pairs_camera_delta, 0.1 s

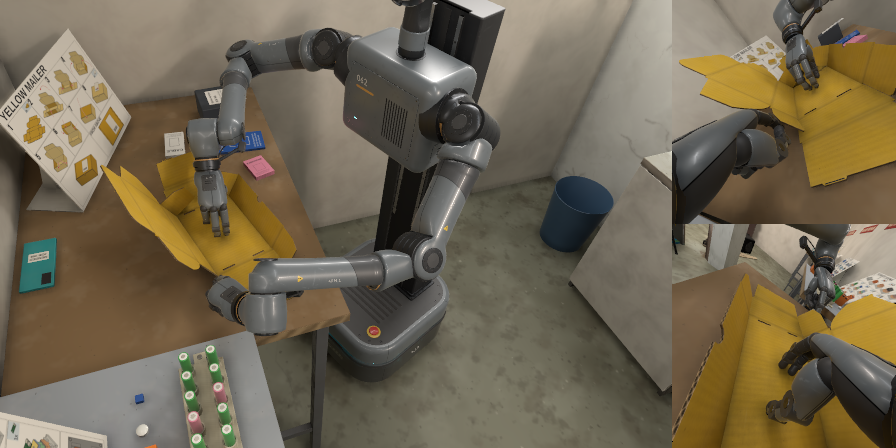R -289 -7 1266, -4 70 71, 19 71 -68, 50, tips 17 14 123, 27 81 125, 6 81 125, -13 41 66. L -227 181 1084, -21 52 83, 71 66 -23, 0, tips 35 -78 94, 29 -109 121, 6 -40 65, -13 -37 59. Base. Camera 1743, 5 -69 -72

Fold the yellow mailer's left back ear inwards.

R: position x=-1 y=+8 z=+12 rotation rx=-0.7 ry=+0.4 rz=-0.5 grip=+3 thumb thumb_x=-1 thumb_y=-3 thumb_z=+1 index index_x=+0 index_y=+1 index_z=+0 middle middle_x=+0 middle_y=+1 middle_z=-1 ring ring_x=+0 ring_y=+0 ring_z=+0 | L: position x=+5 y=-22 z=+5 rotation rx=-0.7 ry=-3.6 rz=+2.0 thumb thumb_x=+0 thumb_y=+0 thumb_z=+0 index index_x=+0 index_y=+0 index_z=+0 middle middle_x=+0 middle_y=+0 middle_z=+0 ring ring_x=+0 ring_y=+0 ring_z=+0 | base forward=+0 left=+0 turn_left=+0.0
